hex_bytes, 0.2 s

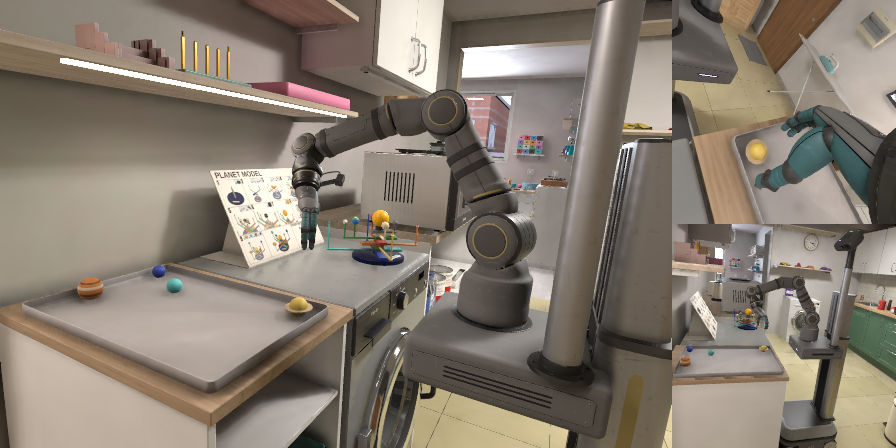R -46 196 844, 1 100 -2, 2 -2 -100, 69, tips 13 -1 104, 18 80 105, 4 80 105. Base. Camera 348, 1 18 98, 100 -5 0

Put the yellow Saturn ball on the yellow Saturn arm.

7729139D581580E66725B800800800800800800800800800800800800
